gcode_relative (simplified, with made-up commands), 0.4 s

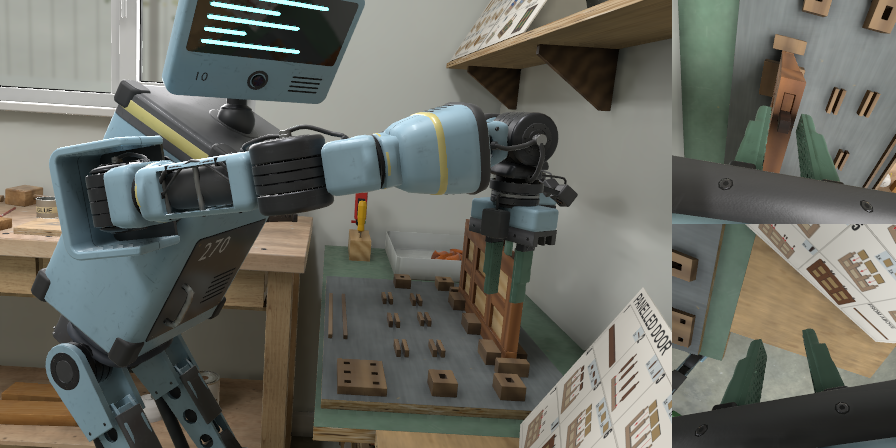R 646 -178 271, 0 0 -100, 82 -57 0, 35. L 640 191 255, 0 -1 -100, -94 -35 0, 26. Base. Camera 700 -1040 504, -33 93 -18, 94 35 6

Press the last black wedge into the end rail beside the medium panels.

T2 G91 G1 X-5.7 Y-1.9 Z33.5 A0.4 B-0.1 C0.0 S59.6
